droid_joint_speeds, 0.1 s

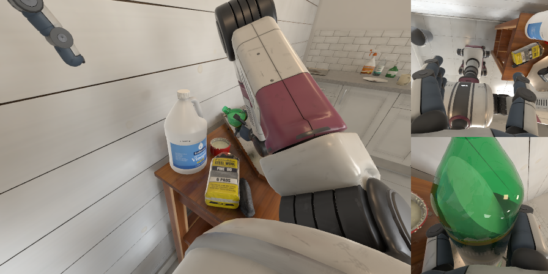R joints 139 27 -50 129 -11 81 58, 403 -678 129, 70 -68 -19, -30 -53 79, 32, tips 0 -26 143, 23 23 145, 0 24 145, -23 25 145. L joints 159 -2 72 66 -26 -102 154, 384 -68 444, 0 0 -100, 0 -100 0, 126, tips 0 76 145, 23 -74 147, 0 -74 147, -23 -74 147. Torso joints 202. Camera 133 -71 464, 52 -66 -54, -79 -61 0

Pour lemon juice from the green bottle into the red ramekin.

[0.00, 0.00, 0.00, 0.00, 0.00, 0.00, 0.00, 0.86, 0.000, 0.000, 0.000, 0.000, 0.000, 0.000, 0.000, 0.000, 0.000, 0.000, 0.000, 0.000, 0.00, 0.00, 0.00, 0.00, 0.00, 0.00, 0.00, 0.00, 0.000, 0.000, 0.000, 0.000, 0.000, 0.000, 0.000, 0.000, 0.000, 0.000, 0.000, 0.000, 0.000]
